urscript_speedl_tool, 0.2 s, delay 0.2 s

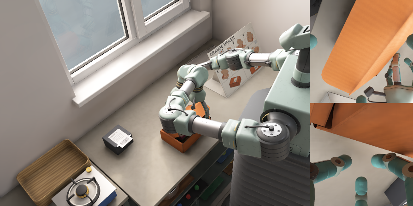R -50 1235 1172, -35 86 -36, -61 -50 -62, 31, tips 0 -24 147, 21 12 147, -20 11 146. L 63 1085 1035, -7 99 8, -96 -5 -27, 129, tips 0 73 147, 62 -36 147, -62 -36 147. Base. Camera 1291, -9 70 71, 99 13 0

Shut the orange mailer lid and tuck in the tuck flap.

speedl(in_tool([0.013, -0.002, -0.001, 0.00, 0.00, 0.00]), a=5) # right
rq_move(199) # right
set_thumb([0.000, 0.000, 0.000]) # right
set_index([0.000, 0.000, 0.000]) # right
set_middle([0.000, 0.000, 0.000]) # right
speedl(in_tool([-0.044, 0.028, 0.035, 0.02, 0.10, 0.00]), a=5) # left
rq_move(37) # left
set_thumb([0.000, -0.007, -0.001]) # left
set_index([-0.001, 0.001, -0.001]) # left
set_middle([0.001, 0.004, -0.001]) # left
set_base([0.000, 0.000, 0.00])
